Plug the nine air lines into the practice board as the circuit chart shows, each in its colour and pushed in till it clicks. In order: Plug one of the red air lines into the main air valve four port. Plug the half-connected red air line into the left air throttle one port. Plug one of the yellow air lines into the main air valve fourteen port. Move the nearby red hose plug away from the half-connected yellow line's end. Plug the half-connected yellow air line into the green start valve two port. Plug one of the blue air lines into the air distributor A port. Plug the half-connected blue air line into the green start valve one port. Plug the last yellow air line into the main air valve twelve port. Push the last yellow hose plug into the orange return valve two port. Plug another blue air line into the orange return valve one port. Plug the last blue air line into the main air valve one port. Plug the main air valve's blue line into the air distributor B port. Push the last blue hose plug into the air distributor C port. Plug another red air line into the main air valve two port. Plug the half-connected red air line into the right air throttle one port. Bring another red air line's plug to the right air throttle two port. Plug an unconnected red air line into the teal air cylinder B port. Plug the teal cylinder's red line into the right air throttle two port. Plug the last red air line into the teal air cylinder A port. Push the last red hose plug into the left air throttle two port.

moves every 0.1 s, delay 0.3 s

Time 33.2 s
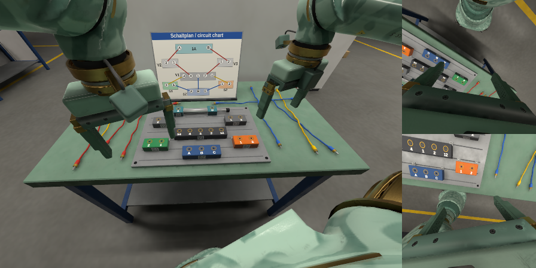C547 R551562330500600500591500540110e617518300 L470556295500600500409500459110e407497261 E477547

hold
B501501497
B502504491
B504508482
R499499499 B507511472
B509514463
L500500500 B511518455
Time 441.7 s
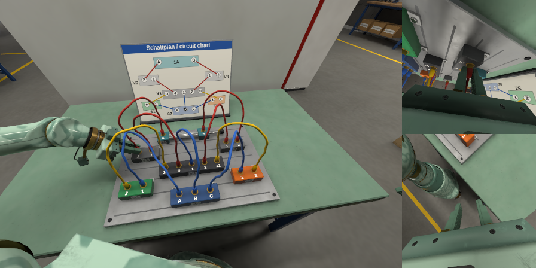C547 R608581278461591515536500593034e635537197 L442608330562573528460500592013e366540264 E512547

hold
L498499500
L490491496
L482483492500501500500
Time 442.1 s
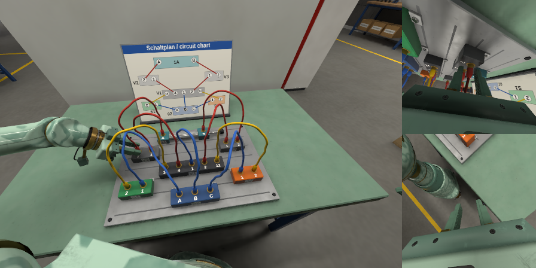C547 R608581278461591515536500593034e635537197 L442608330562573528460500592027e365540264 E512547

L478478487499503501500
L477476483498505502500
L478473477498510505500
L478472471498514507507
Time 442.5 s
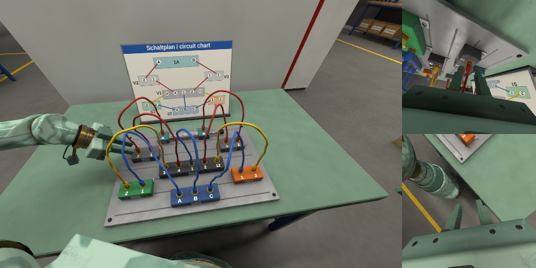C547 R608581278461591515536500593034e635537197 L435602327562574526461500592027e364532258 E512547

L476477466498516508500
L474483462498517508500
L472487461498518508500e505479473
L471489460499517509500e507480473
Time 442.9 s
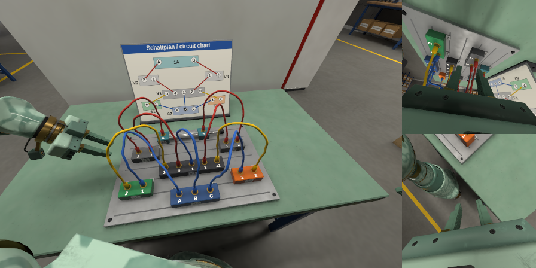C547 R608581278461591515536500593034e635537197 L425591315558580513479499598034e365520247 E512547

L471488460499517509500
L473486463500517508500
L478487470500514507500
L484489479500510506500
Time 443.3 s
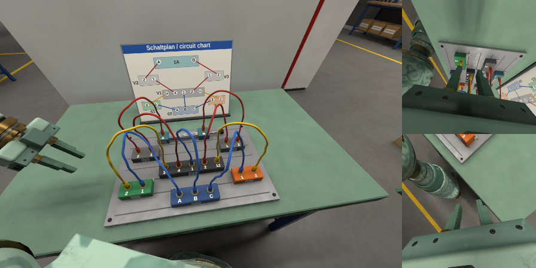C547 R608581278461591515536500593034e635537197 L412585297549587498504500600034e368510234 E512547

L491494489
hold
hold
hold
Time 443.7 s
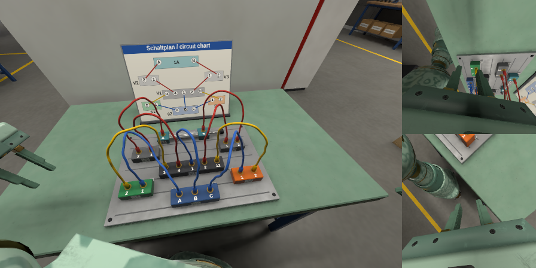C547 R608581278461591515536500593034e635537197 L405581288541591492519500598034e372503226 E512547

hold
hold
hold
hold
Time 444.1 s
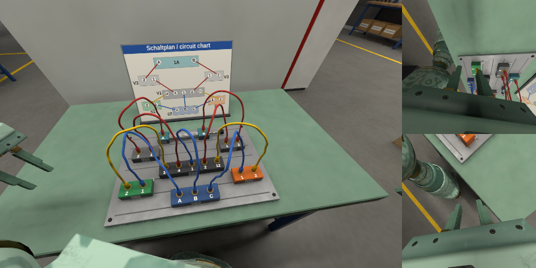C547 R608581278461591515536500593034e635537197 L405581288541591492519500598034e372503227 E512547

hold
hold
hold
hold
